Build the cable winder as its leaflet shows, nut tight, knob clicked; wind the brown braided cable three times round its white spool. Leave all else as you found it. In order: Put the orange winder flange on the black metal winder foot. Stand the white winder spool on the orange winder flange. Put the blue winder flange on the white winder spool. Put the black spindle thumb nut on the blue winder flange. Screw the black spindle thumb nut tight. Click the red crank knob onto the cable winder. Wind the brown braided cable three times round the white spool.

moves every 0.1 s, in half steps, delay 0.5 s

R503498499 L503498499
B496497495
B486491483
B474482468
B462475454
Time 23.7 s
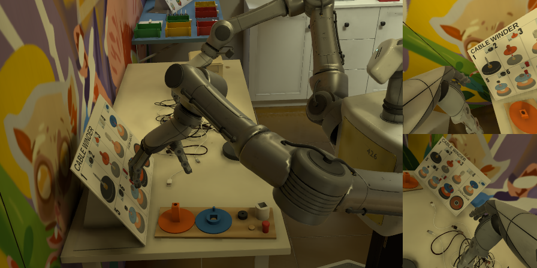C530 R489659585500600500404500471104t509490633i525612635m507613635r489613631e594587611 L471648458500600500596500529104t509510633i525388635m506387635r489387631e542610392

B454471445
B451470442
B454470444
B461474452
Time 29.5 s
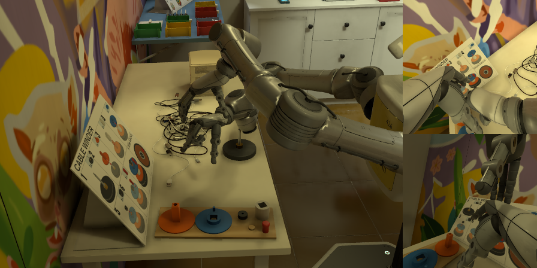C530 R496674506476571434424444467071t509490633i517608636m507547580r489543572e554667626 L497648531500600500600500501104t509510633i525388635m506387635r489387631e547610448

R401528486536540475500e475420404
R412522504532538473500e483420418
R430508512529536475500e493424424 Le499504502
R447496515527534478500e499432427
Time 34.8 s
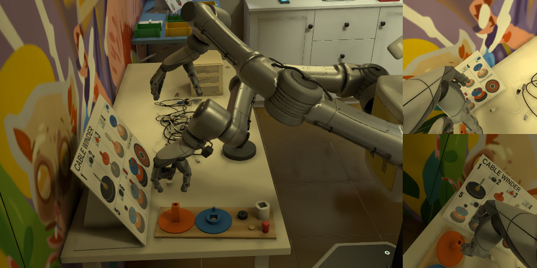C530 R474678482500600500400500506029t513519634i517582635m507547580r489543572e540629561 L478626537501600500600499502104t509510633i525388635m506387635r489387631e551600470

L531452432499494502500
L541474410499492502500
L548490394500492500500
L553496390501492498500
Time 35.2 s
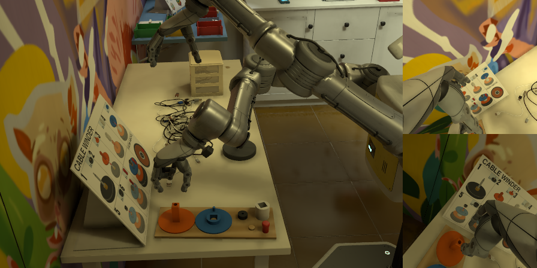C530 R474677482500600500400500506029t513519634i517582635m507547580r489543572e540629561 L479601536501600500600499502104t509510633i525388635m506387635r489387631e560590483

L553500390501492498500
L552500391501492498500e510514385
L552500391499492497500
L550500390499492497500e535504397
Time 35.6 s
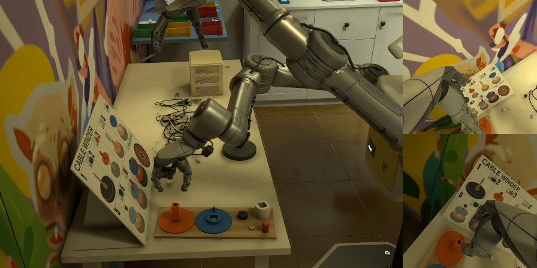C530 R474677482500600500400500506029t513519634i517582635m507547580r489543572e540629561 L486593520499600500600501507104t509510633i525388635m506387635r489387631e560585461

L552500391499492497500e544500401
L554500392499492497500e550500407
L552504391499492497500e557504411
L551510393499492497500e558512413
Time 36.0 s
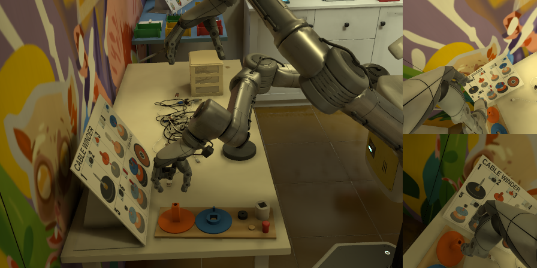C530 R474677482500600500400500506029t513519634i517582635m507547580r489543572e540629561 L496592497499600501599501512104t509510633i525388635m506387635r489387631e563587434

L549516397498490499500
L548520398498490499500
L548528398499490497500
L548534398499488497500
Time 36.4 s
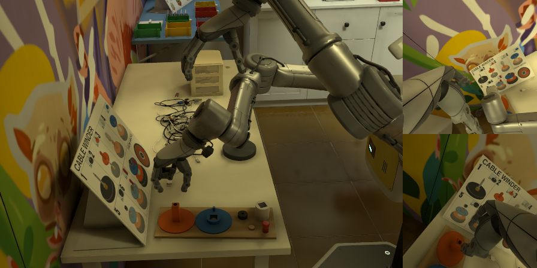C530 R474677482500600500400500506029t513519634i517582635m507547580r489543572e540629561 L507593473499600501598501518104t509510633i525388635m506387635r489387631e575587413

L549538401498488499500
L548542403500488500500
L547544405501488498500
L546544402499488497500
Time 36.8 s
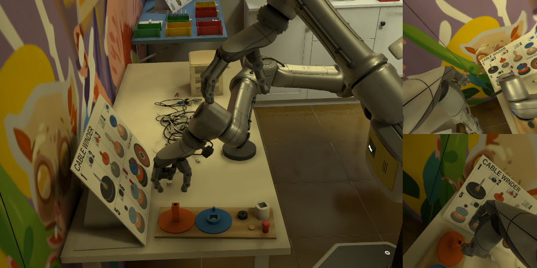C530 R474677482500600500400500506029t513519634i517582635m507547580r489543572e540629561 L517597450499600500597501525104t509510633i525388635m506387635r489387631e588592395

L544544405498488499500
L542542413498490499500
L537534429498492499500
L527522451500494500500
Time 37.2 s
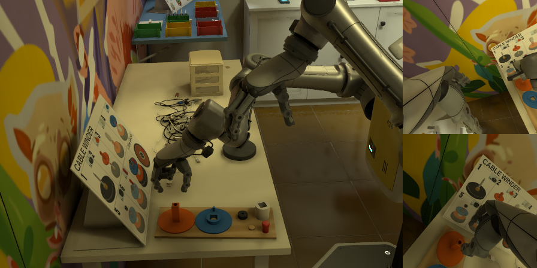C530 R474677482500600500400500506029t513519634i517582635m507547580r489543572e540629561 L527606429499600501594501533104t509510633i525388635m506387635r489387631e603602380

L515510474500496500500
L505502491
hold
hold
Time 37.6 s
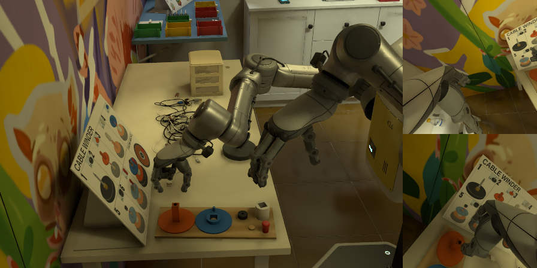C530 R474677482500600500400500506029t513519634i517582635m507547580r489543572e540629561 L536616409500600500591500541104t509510633i525388635m506387635r489387631e619610372

L503498502
R503508502
R503526502
R502538504
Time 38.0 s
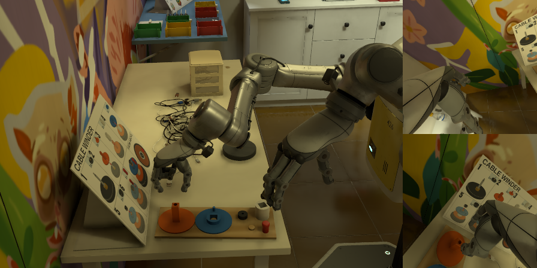C530 R474677482500600500400500506029t513519634i517582635m507547580r489543572e540630561 L538619403499600500590500543104t509510633i525388635m506387635r489387631e623611371

R501538503
R501526503
R503512502
R503502502
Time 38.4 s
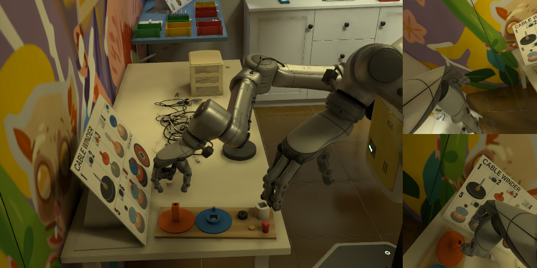C530 R474679482500600500400500506029t513519634i517582635m507547580r489543572e540631562 L538619403499600500590500543104t509510633i525388635m506387635r489387631e623611371

hold
hold
R504510509t501503500i500497500e500502504
R505524515500498500500t501506500i500493500
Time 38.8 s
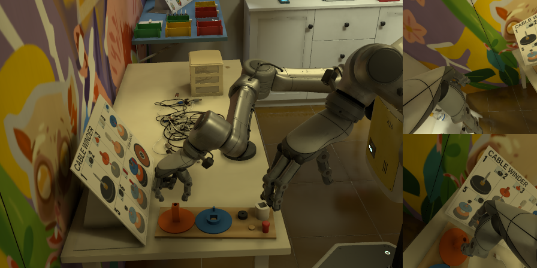C530 R474686482500600501400500506029t513519634i517582635m507547580r489543572e539635562 L538619403500600500590500543104t509510633i525388635m506387635r489387631e623611371

R505532515t502509500i500490500
R504532509498498499500t502510500i500489500
R504528505t501510500i500489500
R502522504t501509500i500489500
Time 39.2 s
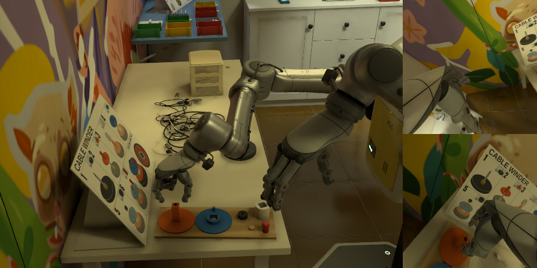C530 R474687482500600500400500506028t514520634i517582635m507547580r489543572e539635563 L538619403500600500590500543104t509510633i525388635m506387635r489387631e623611371

R503512502t501508501i500495500
Rt500501500i501496499
Rt500508497i502489496m500500498r500501498
Rt501516493i503481492m500500496r500500497
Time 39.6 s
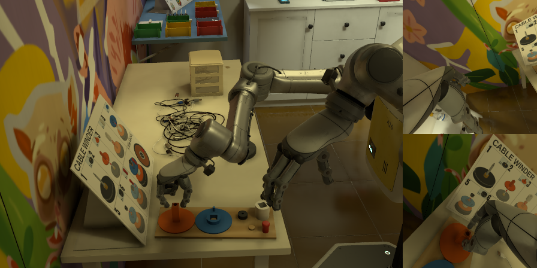C530 R475694484500600500400500505011t515531634i517569636m507547580r489543572e538639565 L538619403500600500590500543104t509510633i525388635m506387635r489387631e623611371

Rt502520492i503480492r500500497
Rt502522493i503480493m500500497r500500497
Rt502522493m500500497r500500497
Rt502521493m500500497r500500497
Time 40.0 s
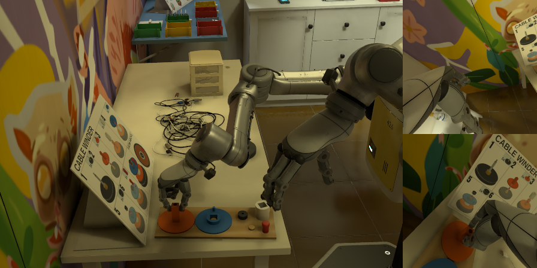C530 R475696484500600500400500505007t516533635i517565636m507547580r489543571e538640566 L538619403499600500590500543104t509510633i525388635m506387635r489387631e623611371

Rt502521493m500500497r500500497
Rt502521493m500500497r500501497
Rt502521493m500500497r500501497
Rt502521493m500500497r500501497
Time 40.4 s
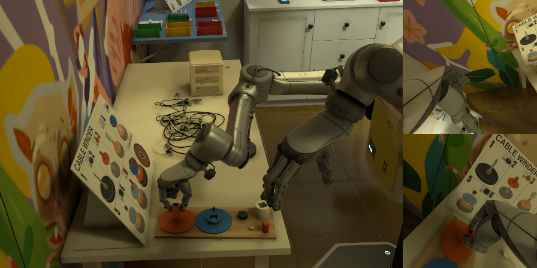C530 R475696484500600500400500505006t516534634i517564635m507547576r489544567e538640566 L538619403500600500590500543104t509510633i525388635m506387635r489387631e623611371

R501494503t502521493m500500497
R501476503t502521493m500500497r500501498
R502456501t502521493m500501497
R503436502t502521493r500502499e504464493
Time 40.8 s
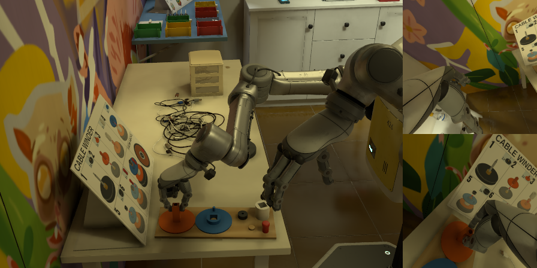C530 R475696484500600500400500505006t516533634i517564635m507548572r489544563e538640566 L538619403500600500590500543104t509510633i525388635m506387635r489387631e623611371

R503426502t502521493e506460494
R506430510t502521493e507460504
R513440521500496500500t502521493
R528452544500482500500t502521493
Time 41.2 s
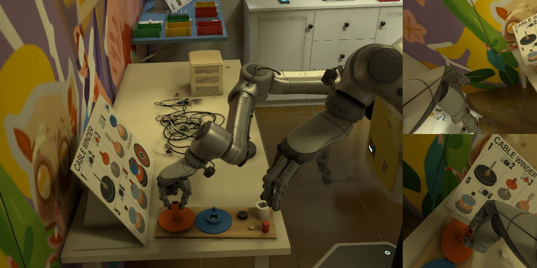C530 R475692484500600500400500505006t516534634i517564635m507548569r489545561e538638566 L538619403500600500590500543104t509510633i525388635m506387635r489387631e623611371

R540464570500466500500t502521493
R553476596500456500500t502521493
R562480611501452498500t502521493e525494651
R568484614499450497500t502521493e538496652
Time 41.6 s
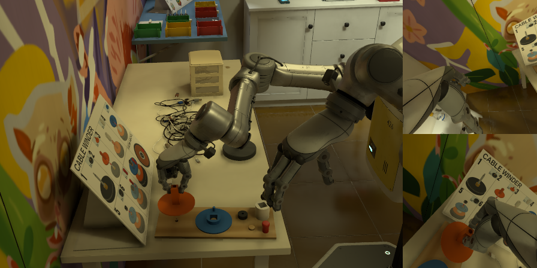C530 R476678486500600500400500504006t516534634i517564635m507549568r489547560e539629568 L538619403500600500590500543104t509510633i525388635m506387635r489387631e623611371

R569484615499448497500t502521493e552496649
R568486617499448497500t502521493e562500639
R568484617502448497500t502521493
R567484616502450497500t502521493
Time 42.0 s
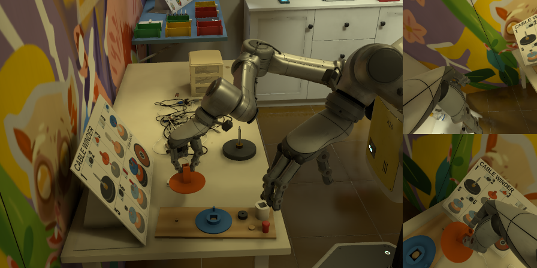C530 R486672504499600500403499475006t516534634i517564635m507549568r489547560e542626596 L538619403500600500590500543104t509510633i525388635m506387635r489387631e623611371

R567484616499450497500t502521493
R567484616499448497500t502521493
R567484616500448496500t502521493
R566484613500450496500t502521493
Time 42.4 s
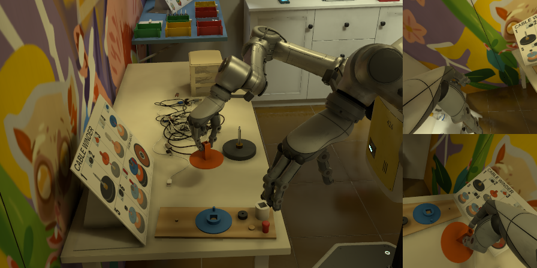C530 R500669528499600500419499441006t516534634i517564635m507549568r489547560e555625626 L538619403500600500590500543104t509510633i525388635m506387635r489387631e623611371

R563486609501452498500t502521493
R551496588501460498500t502521493e565498540
R537510563500470496500t502521493e541500524
R521522535500484496500t502521493
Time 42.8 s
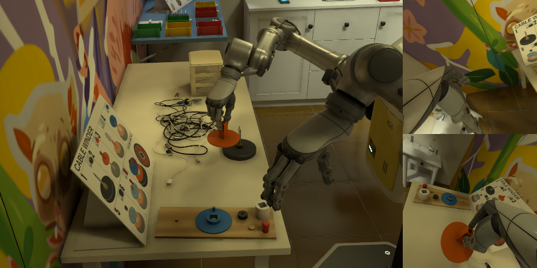C530 R514666552499600500446499416006t516534634i517564635m507549568r489547560e575625648 L538619403500600500590500543104t509510633i525388635m506387635r489387631e623611371

R510528515t502521493
R502520504501498498500t502521493
Rt502521493
Rt502521493
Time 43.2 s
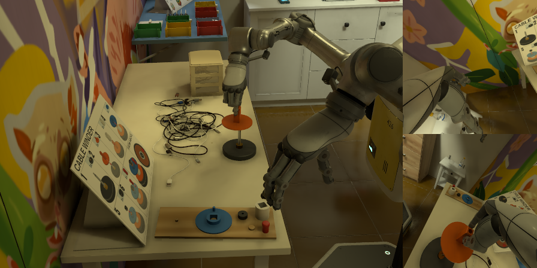C530 R525665571499600500473499404006t516534634i517564635m507549568r489547560e591625658 L538618403499600500590500543104t509510633i525388635m506387635r489387631e623611371

Rt502521493
R503498502t502521493
R501500505t502521493
R502504508497500501500t502521493
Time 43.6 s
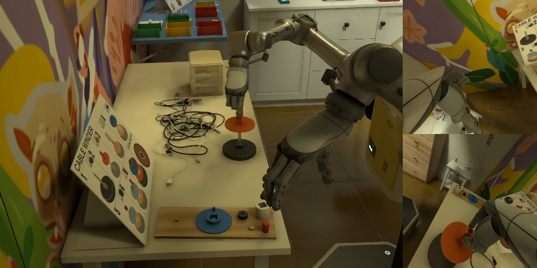C530 R526669573500600500475500403006t516534634i517564635m507549568r489547560e592626659 L538619403500600500590500543104t509510633i525388635m506387635r489387631e623611371

R503506511496500500500t502521493
R503506511496500500500t502521493
R500508507t502521493
R501508503t502521493
R502508501t502521493
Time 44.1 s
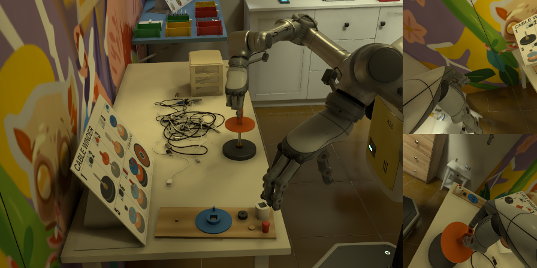C530 R526670573500600500475500403006t516534634i517564635m507549568r489547560e592626659 L538619403500600500590500543104t509510633i525388635m506387635r489387631e623611371

R503510502t502521493
R503510502t502521493
R502510501t502521493
R500510500t502521493
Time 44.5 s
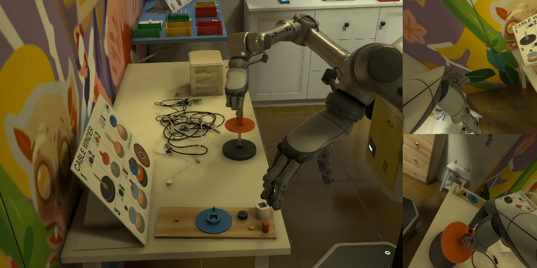C530 R526672575500600497475497403006t516534634i517564635m507549568r489547560e594627660 L538618403500600500590500543104t509510633i525388635m506387635r489387631e623611371

R503510499t502521493
R503510499t502521493
R502510501t502521493
R502510501t502521493
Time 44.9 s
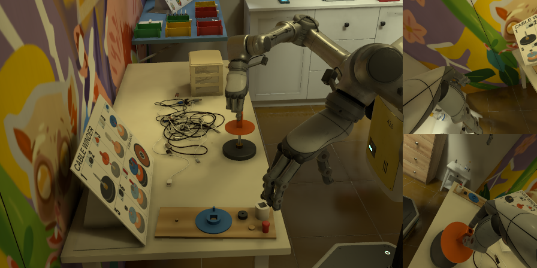C530 R526674575500600497475497403006t516534634i517564635m507549568r489547560e594628660 L538619403500600500590500543104t509510633i525388635m506387635r489387631e623611371

R502510501t502521493
R502510501t502521493
R502510501t502521493
R502510501t502521493
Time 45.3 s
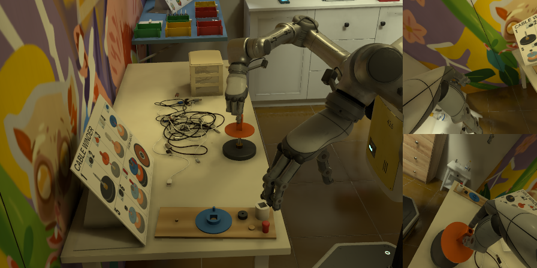C530 R526676575500600497475497403006t516534634i517564635m507549568r489547560e594629660 L538619403500600500590500543104t509510633i525388635m506387635r489387631e623611371

R502510501t502521493
R502510501t502521493
R503510499t502521493
R503510499t502521493
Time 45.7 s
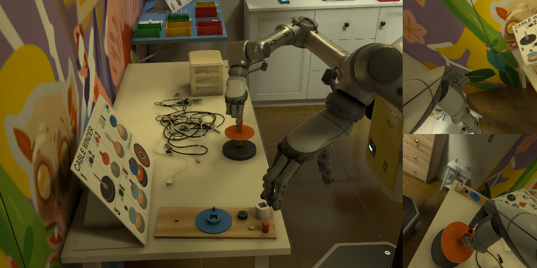C530 R526679575500600497475497403006t516534634i517564635m507549568r489547560e594630661 L538619403500600500590500543104t509510633i525388635m506387635r489387631e623611371

R502510501t502521493
R502510501t502521493
R502510501t502521493
R502508501t502521493
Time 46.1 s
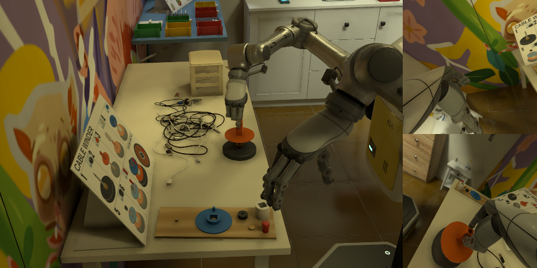C530 R526681575500600497475497403006t516534634i517564635m507549568r489547560e593631661 L538619403500600500590500543104t509510633i525388635m506387635r489387631e623611371

R502508501t502521493
R503510499t502521493i504480492
R502510501t502521493
R502510501t502521493
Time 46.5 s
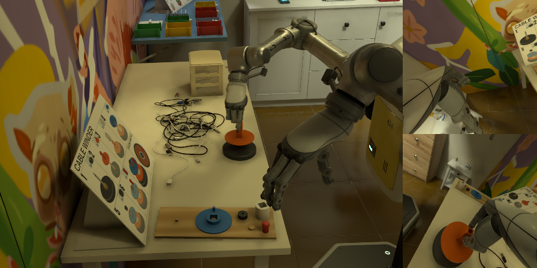C530 R526684575500600497475497403006t516534634i517564635m507549568r489547560e593632661 L538619403500600500590500543104t509510633i525388635m506387635r489387631e623611371

R502510501t501521493
R503510502t502521493
R503510502t502521493
R502510501t502521493
